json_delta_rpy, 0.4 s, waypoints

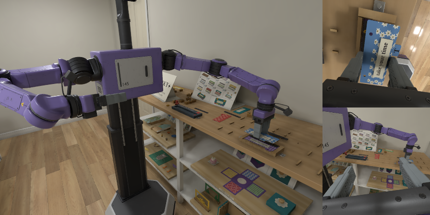R 371 -202 327, -18 98 -7, 95 19 23, 94. L 585 402 73, 0 0 -100, -1 -100 0, 55. Base. Camera 954 -390 505, -79 51 -35, 56 83 -5

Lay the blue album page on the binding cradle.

{"right": {"position": {"x": 0.3, "y": 0.0, "z": -0.1}}, "left": {"position": {"x": -0.7, "y": 10.4, "z": -3.7}, "grip": 0.48}, "base": {"forward": 0.2, "left": 0.0, "turn_left": 0.0}}
